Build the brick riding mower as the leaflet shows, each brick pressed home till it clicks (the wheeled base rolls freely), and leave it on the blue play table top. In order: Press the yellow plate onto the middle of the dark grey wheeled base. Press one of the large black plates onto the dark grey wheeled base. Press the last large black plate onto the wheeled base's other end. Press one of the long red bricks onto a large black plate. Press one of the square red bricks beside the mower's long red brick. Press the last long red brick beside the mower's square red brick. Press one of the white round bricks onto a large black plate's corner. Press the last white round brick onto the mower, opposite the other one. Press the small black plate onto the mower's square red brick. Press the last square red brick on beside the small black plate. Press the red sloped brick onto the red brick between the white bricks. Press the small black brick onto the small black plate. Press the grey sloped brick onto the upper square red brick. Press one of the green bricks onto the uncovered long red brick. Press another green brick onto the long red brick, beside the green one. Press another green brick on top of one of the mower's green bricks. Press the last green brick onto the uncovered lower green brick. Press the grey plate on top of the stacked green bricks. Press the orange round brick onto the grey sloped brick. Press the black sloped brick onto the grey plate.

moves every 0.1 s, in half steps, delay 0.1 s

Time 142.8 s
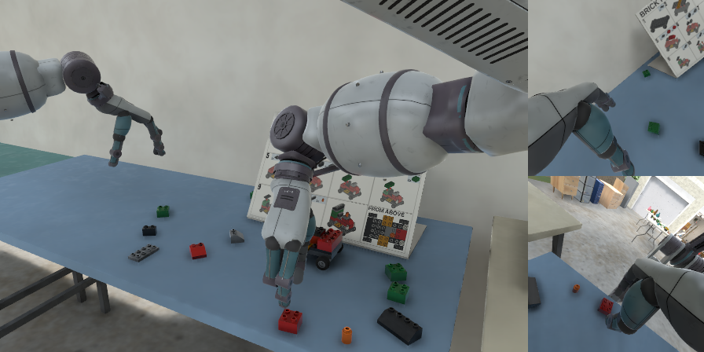C518 R504594387500600500462500408027t521525653i522591655m509555593e571509329 L411571510500600500435500424119t521514652i530370654m506370654e293527434

hold
hold
R499510496
R498522489
R499540485500498500500
R499552485
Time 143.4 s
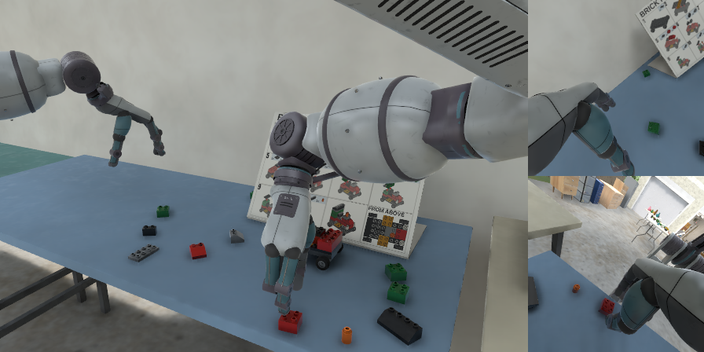C518 R504599385500600500462500407027t521525653i522591655m509555593e570511328 L411571510500600500435500424119t521514652i530370654m506370654e293527434

R498546489
R499530496
R500514500
hold
hold
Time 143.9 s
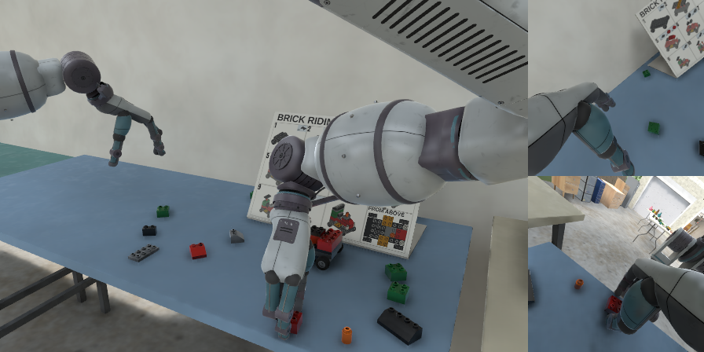C518 R504607384500600500463500407027t521525653i522591655m509555593e569514327 L411571510500600500435500424119t521514652i530370654m506370654e293527434

Rt500502500i500498500
Rt500505500i500494500
Rt500509500i501491500
Rt500511500i501490500
Rt500511500i501495500
Rt500499500i500499500
Rt501505498i501492498m500500498
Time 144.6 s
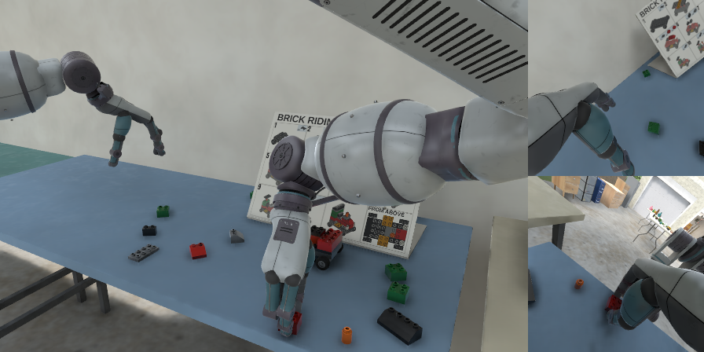C518 R504606384500600500463500407014t521535654i523583655m509555593e569514327 L411571510500600500435500424119t521514652i530370654m506370654e293527434

Rt501512496i502483495m500499496
Rt502519495i503480494
Rt502519495m500500496
Rt502520494i503481494m500500496
Rm500500496
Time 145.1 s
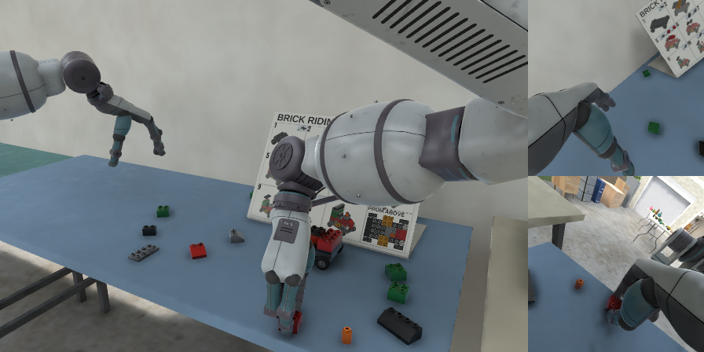C518 R504607384500600500463500407013t521534653i523580654m509554588e569514327 L411571510500600500435500424119t521514652i530370654m506370654e293527434

Rm500500496
R500498500
R500486502t502519495m500500496
R501470506
R505452534500502500500m500500496
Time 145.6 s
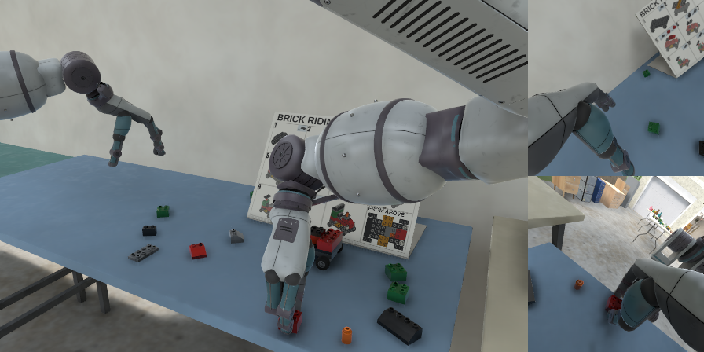C518 R504604384500600500463500407013t521534653i523580654m509554582e569513327 L411571510500600500435500424119t521514652i530370654m506370654e293527434

R510442564500506500500
R516448594500508500500e496480563
R520460613498510500500m500501499e491484580
R522468622498510500500e483492586
R522474622500510500500e479496584
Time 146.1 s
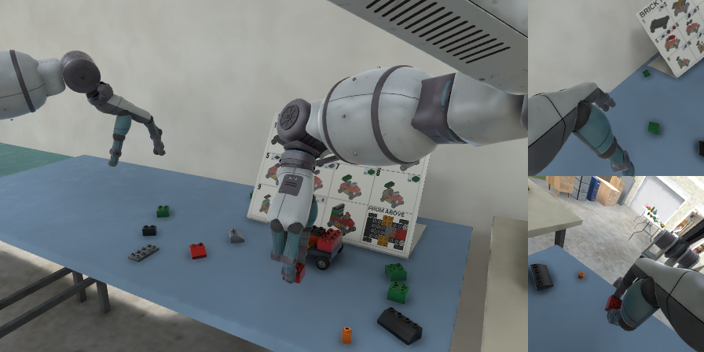C518 R508592406500600500457500410013t521534653i523580654m509555579e568509344 L411571510500600500435500424119t521514652i530370654m506370654e294527434

R522472624502510500500e475492585
R521476619502510498500e471490584
R520482613502510498500e468490581
R517490600502508498500
R512504566
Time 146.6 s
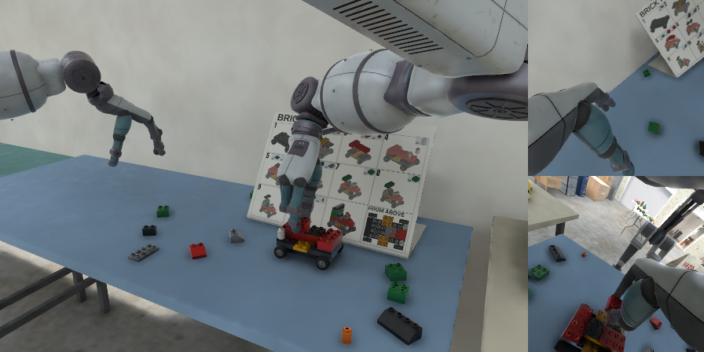C518 R513586438499600499448499414013t521534653i523580654m509555579e559507366 L411571510500600500435500424119t521514652i530370654m506370654e294527434

R505516532502502498500
R502516509
hold
hold
R500500500
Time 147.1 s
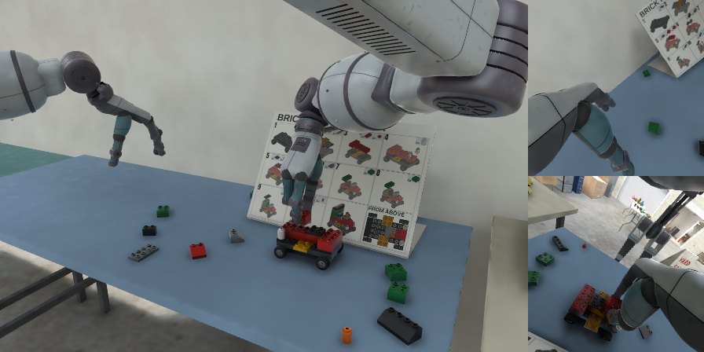C518 R515588445500600500447500415013t521534653i523580654m509555579e557508370 L411571510500600500435500424119t521514652i530370654m506370654e294527434

hold
hold
hold
R500506500
R500512502
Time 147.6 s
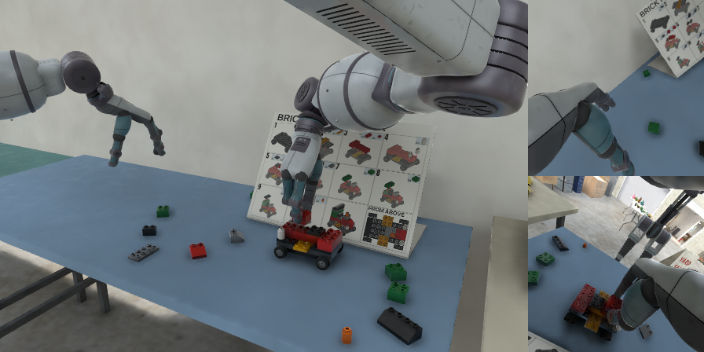C518 R515588445500600500447500415013t521534653i523580654m509555579e557508370 L411571510500600500435500424119t521514652i530370654m506370654e293527434

R500516502
R500514502
R500508500
hold
hold
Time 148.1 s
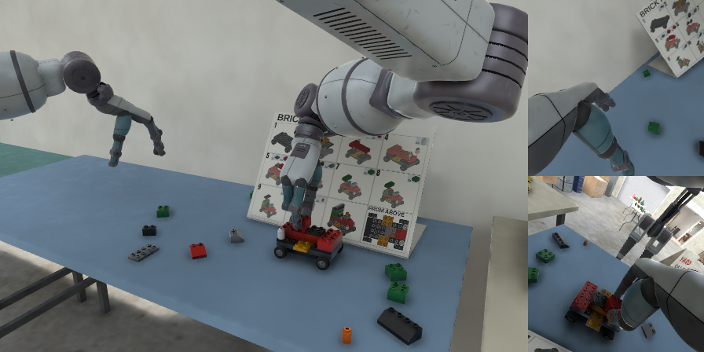C518 R515591445500600500447500415013t521534653i523580654m509555579e556509370 L411571510500600500435500424119t521514652i530370654m506370654e293527434

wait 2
R502500498500498500500
R505500497
R502502498
hold
R500504500
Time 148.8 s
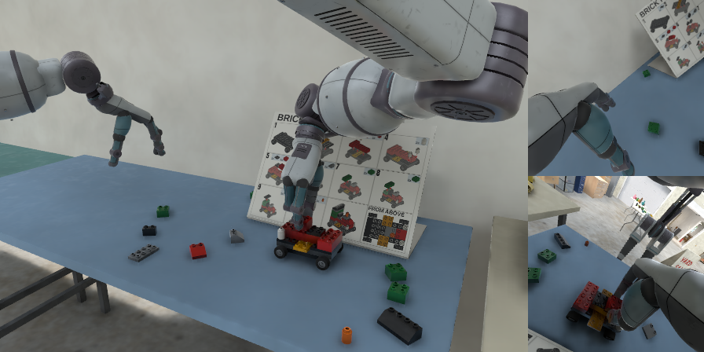C518 R515591445500600500448500415013t521534653i523580654m509555579e556509370 L411571510500600500435500424119t521514652i530370654m506370654e293527434

R500506500
R500510500
R500512500
R502518500
R502522502
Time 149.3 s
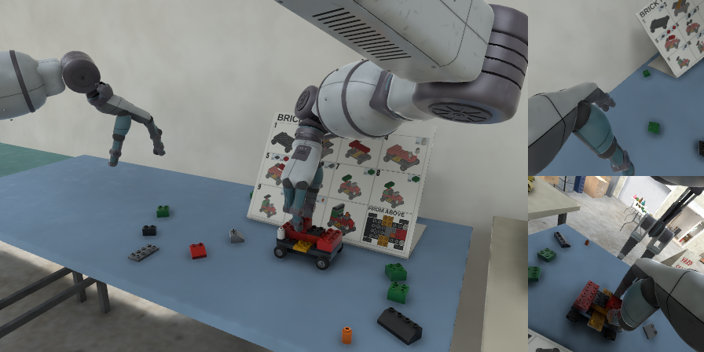C518 R515593445500600500448500415013t521534653i523580654m509555579e556510370 L411571510500600500435500424119t521514652i530370654m506370654e294527434

hold
hold
hold
hold
R502510498
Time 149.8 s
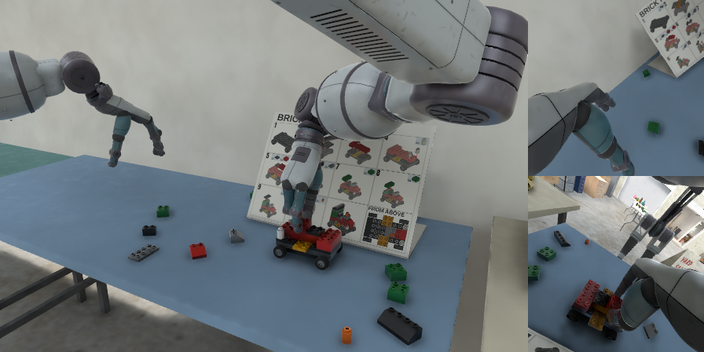C518 R515593445500600500448500415013t521535653i523580654m509555579e555510370 L410571510500600500435500424119t521514652i530370654m506370654e294527434

R502506498t501515496i502485496
R502502498t501505499i501495499
R500500498t500499500i500501500
R500498500
Ri500501500
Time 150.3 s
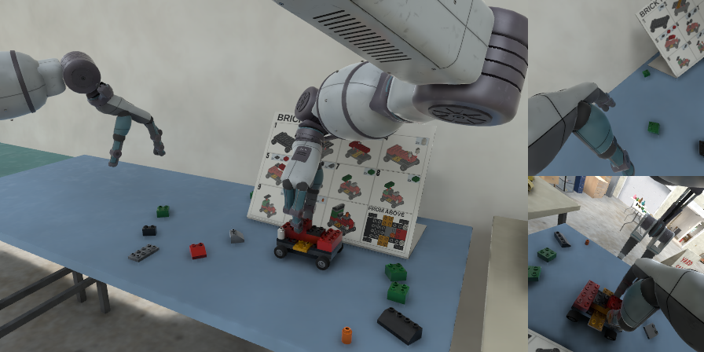C518 R515593445500600500448500415016t521532653i523582654m509555579e556510370 L411571510500600500435500424119t521514652i530370654m506370654e293527434

R500500500t500500499
Rt500499500i500501500
Rt500499500
hold
R500498500m500500501
R498482500i499501500m500499507e508486502
R492466500500502500500t500498500i499503500m500498509
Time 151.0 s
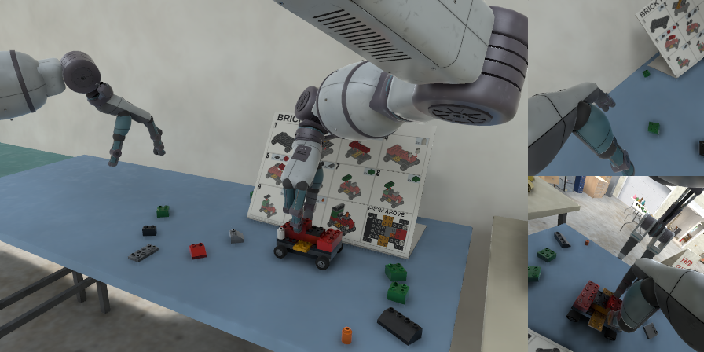C518 R515591445500600500448500415018t521531653i523584655m509555581e557509370 L411571510500600500435500424119t521514652i530370654m506370654e293527434

R456456503500514500500t500495500i499506500m500499509
R413460503500528500500t500494500i499506500m500500503
R382480507500540502500m500500503e487522505
R367504509500548502500m500500503e478534505
R361518510500552502500e472544504
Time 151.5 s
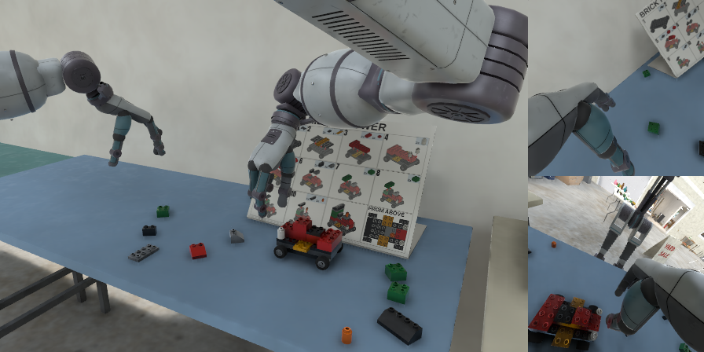C518 R492584446501600500426501433026t521526653i522591655m509553590e555512371 L411571510500600500435500424119t521514652i530370654m506370654e293527434

R361522508500552502500m500501502e471546502
R370530506501548504500m500501502e469548501
R386536506501542504500e470548497
R426540502502528502500e477540495
R467538501503514503500e487526493
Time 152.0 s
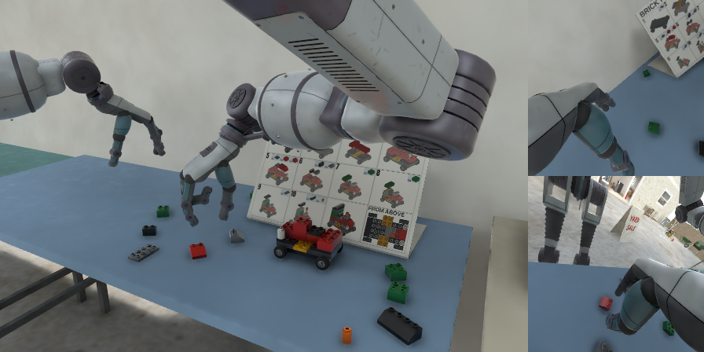C518 R461592448501600499406501466027t521525653i522591655m509554593e546523372 L411571510500600500435500424119t521514652i530370654m506370654e294527434

R492524500e495514493
R500510500
R500502500
hold
hold
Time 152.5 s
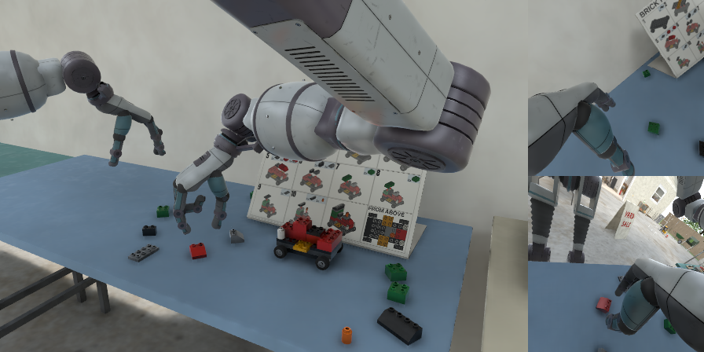C518 R460595448500600500405500468027t521525653i522591655m509554593e546525371 L411571510500600500435500424119t521514652i530370654m506370654e293527434

R495510495
R492522490
R488540487
R488550487500498500500
R492546492
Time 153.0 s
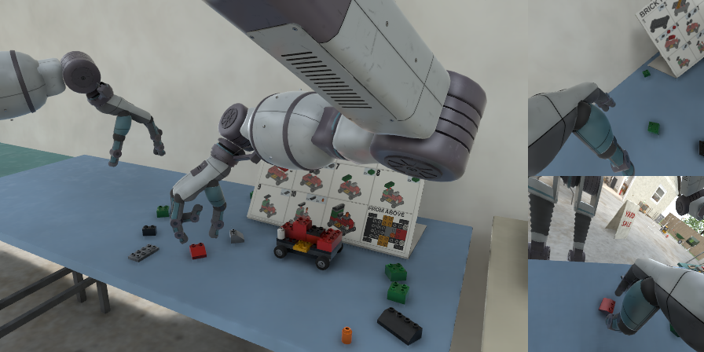C518 R458603445500600500405500468027t521525653i522591655m509554593e544529370 L411571510500600500435500424119t521514652i530370654m506370654e293527434

R497532497
R500514500
hold
hold
Rt500503500i500497500
Rt500506500i501493500
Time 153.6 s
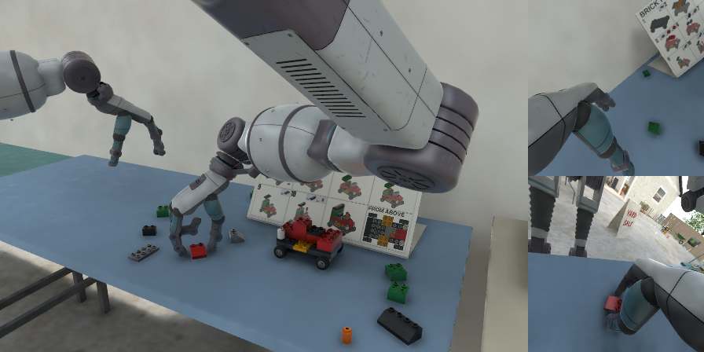C518 R457607445500600500405500467027t521526653i522590655m509554593e543531369 L411571510500600500435500424119t521514652i530370654m506370654e293527434

Rt500509500i501490500
Rt500510500i501489500
Rt500509500i500495500
Rt501500500i500497499
Rt501507498i502490497m500500497
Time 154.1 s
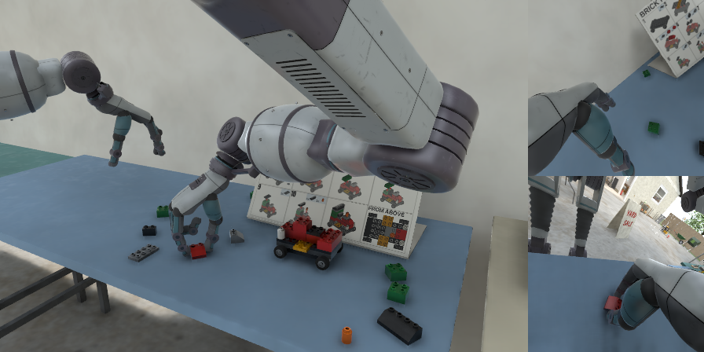C518 R457607445500600500405500467014t521534653i523582655m509554593e543530369 L411571510500600500435500424119t521514652i530370654m506370654e293527434

Rt502514496i503482495m500499496
Rt502518495i503482495
Rt502520495i503481495m500500496
Rm500500496
Ri503481494m500500496
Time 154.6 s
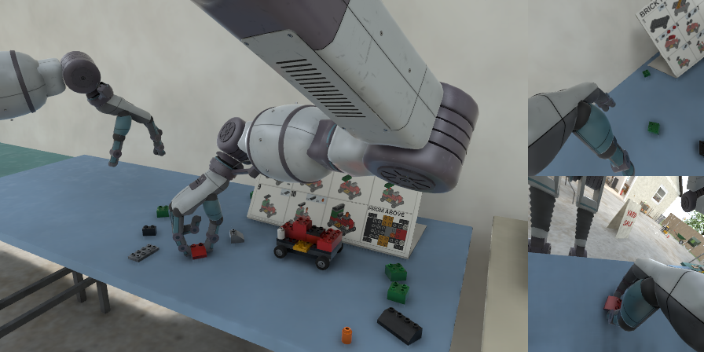C518 R457607445500600500405500467013t521534653i524580655m509554587e543531369 L411571510500600500435500424119t521514652i530370654m506370654e293527434

Rm500500496
R500492500
R500478500500502500500m500500496
R506460501500514500500
R518446502500536500500m500501497e538478467
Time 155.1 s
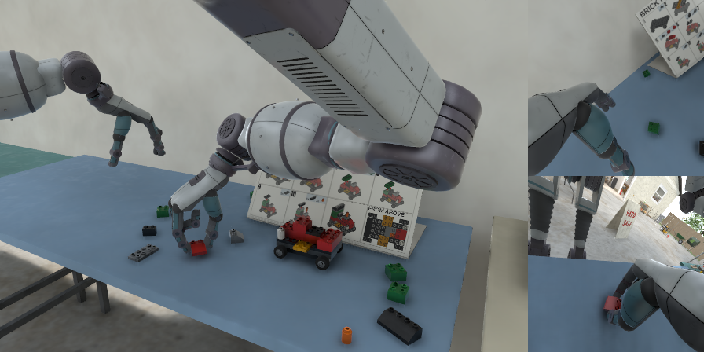C518 R457602445500600500404500471013t521534653i524580655m509554581e544529368 L411571510500600500435500424119t521514652i530370654m506370654e293527434

R530444503500556500500e549478445
R541454501500568502500e549484427
R545466500500572502500m500501499
R551474503502574502500
R553478503502576502500
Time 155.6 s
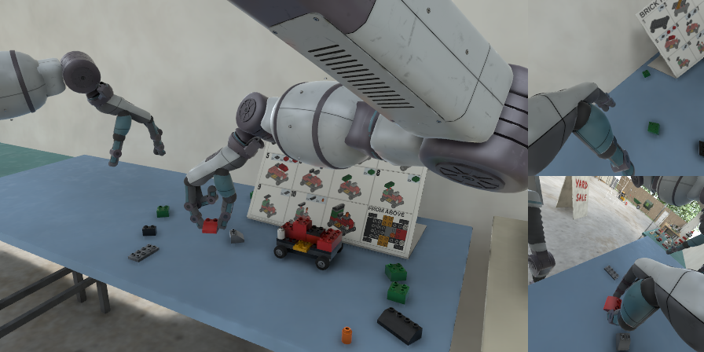C518 R468591446500600500405501532014t521534653i524580655m509556579e557525350 L411571510500600500435500424119t521514652i530370654m506370654e293527434

R553482501502576500500
R554484504502574500500
R553488501502574500500
R555488502502574500500
R554488504500574498500
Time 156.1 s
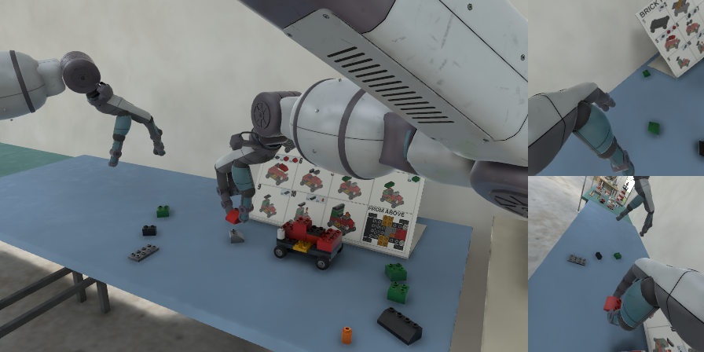C518 R483586447499600499448500586014t521534653i524580655m509556579e560528331 L411571510500600500435500424119t521514652i530370654m506370654e293527434

R554488504500576498500
R554488504500576498500
R555490502500576498500e474538480
R554492504501574496500e471538492
R556494504501572496500t503520494e469538501
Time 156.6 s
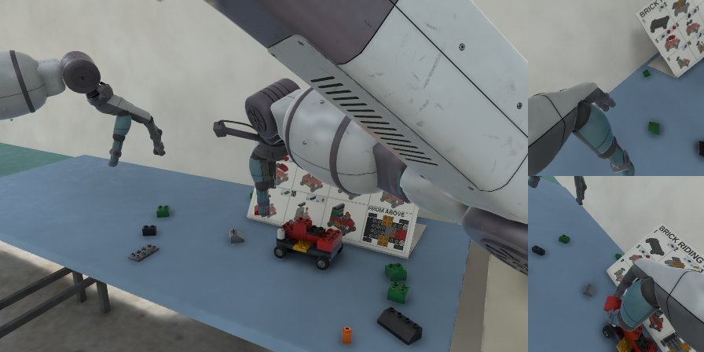C518 R497583448499600500516501599014t521534653i524580655m509556579e554538324 L411571510500600500435500424119t521514652i530370654m506370654e293527434

R558494505501568496500e471534510
R549502503499552496500e477526511
R534516501498530498500
R520518502498514498500
hold
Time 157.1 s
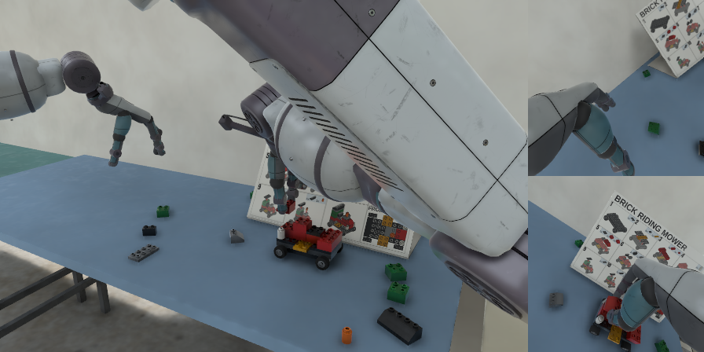C518 R509584449499600500553501585014t522534653i524580655m509556579e549543324 L411571510500600500435500424119t521514652i530370654m506370654e293527434

hold
hold
hold
hold
R502506500500500498500
R502512500498502498500
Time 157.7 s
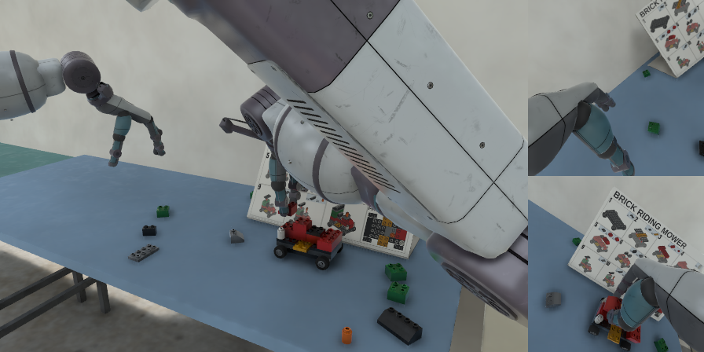C518 R509584449500600500553500585014t522534653i524580655m509556579e548543325 L411571510500600500435500424119t521514652i530370654m506370654e293527434

R502522500
R502528502t504519495i502481494
R500526500
R500516500
hold
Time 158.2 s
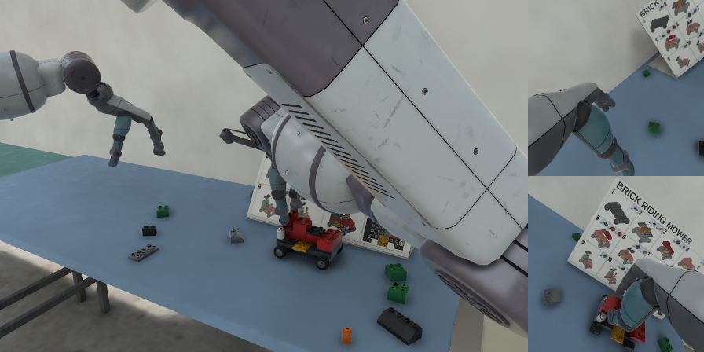C518 R509590449501600499554500584014t523534653i523580655m509556579e547545324 L411571510500600500435500424119t521514652i530370654m506370654e293527434

R500502500
hold
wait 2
R500500500500498500500
R500500500500494500500
R500500500500492500500
